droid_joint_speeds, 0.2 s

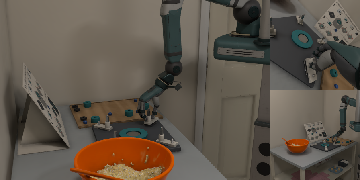R joints -44 62 123 -42 0, 364 316 59, 0 0 -100, 72 69 0, 16, tips 15 30 125, 24 61 125, 6 61 126. Torso joints 874. Base. Camera -313 1590 606, 48 -83 -28, -86 -50 0

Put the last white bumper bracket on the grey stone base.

[0.00, 0.09, -0.06, -0.03, 0.00, 0.99, 0.000, 0.000, 0.000, 0.000, 0.000, 0.000, 0.000, 0.000, 0.000, 0.000, 0.000, 0.000, 0.00]
